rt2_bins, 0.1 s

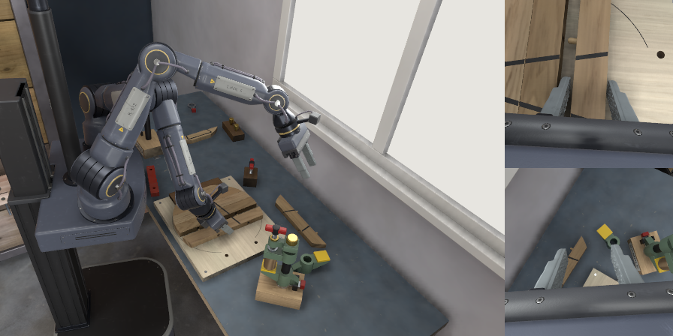R 631 -288 329, 45 -35 -82, -62 -78 0, 55. L 421 -195 38, 54 18 -82, 30 -95 -1, 46. Base. Camera 173 -1098 1020, 26 74 -61, 96 -27 9

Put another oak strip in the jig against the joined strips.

0 128 128 128 128 128 128 127 128 127 134 128 128 128 147 128 128 128
